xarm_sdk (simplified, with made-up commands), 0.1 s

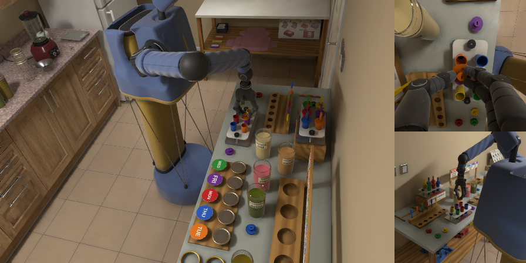R 577 -74 178, -1 0 -100, -99 -17 1, 15, tips 0 -20 176, 15 17 176, -15 18 177. Base. Camera 1188 -1379 1397, -44 59 -68, 86 50 -11
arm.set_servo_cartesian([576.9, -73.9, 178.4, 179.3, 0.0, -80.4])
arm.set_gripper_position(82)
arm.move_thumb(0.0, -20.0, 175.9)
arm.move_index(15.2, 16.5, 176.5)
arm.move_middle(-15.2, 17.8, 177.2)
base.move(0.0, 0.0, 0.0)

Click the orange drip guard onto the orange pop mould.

arm.set_servo_cartesian([577.5, -74.9, 176.8, 179.3, 0.0, -80.4])
arm.set_gripper_position(1)
arm.move_thumb(0.0, -10.3, 172.2)
arm.move_index(15.2, 12.1, 175.0)
arm.move_middle(-15.2, 9.9, 175.1)
